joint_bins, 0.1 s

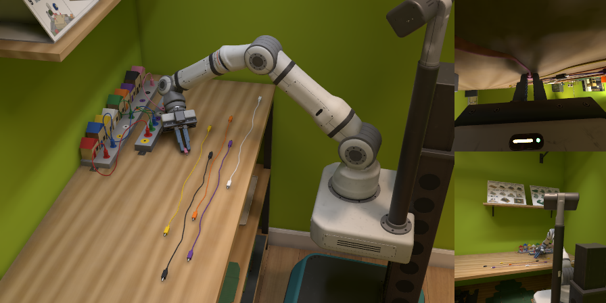R joints 8 47 77 39 97 39, 604 67 16, -44 69 -57, -84 -54 0, 10. Torso joints 356. Base. Camera 44 1519 1080, 23 -79 -57, -96 -27 -1

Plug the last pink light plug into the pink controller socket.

128 124 124 124 131 128 0 128 128 128 128
